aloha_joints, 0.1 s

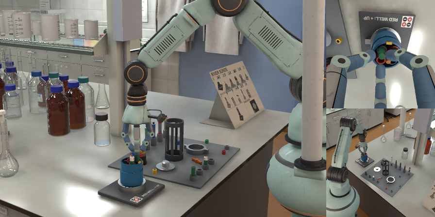R joints -32 36 94 -3 45 -30, 450 285 953, -1 0 -100, 44 90 0, 20, tips 0 -18 147, 16 9 146, -16 9 146. Torso joints 313. Base. Camera -303 1311 1446, 52 -81 -27, -84 -54 1
[-0.555, 0.634, 1.649, -0.052, 0.794, -0.520, 0.14, 0.000, -0.018, 0.147, 0.016, 0.009, 0.146, -0.016, 0.009, 0.146, 0.313, 0.000, 0.000, 0.000]

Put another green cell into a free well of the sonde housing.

[-0.547, 0.598, 1.670, -0.051, 0.809, -0.530, 0.14, 0.000, -0.018, 0.147, 0.016, 0.009, 0.146, -0.015, 0.008, 0.146, 0.313, 0.000, 0.000, 0.000]
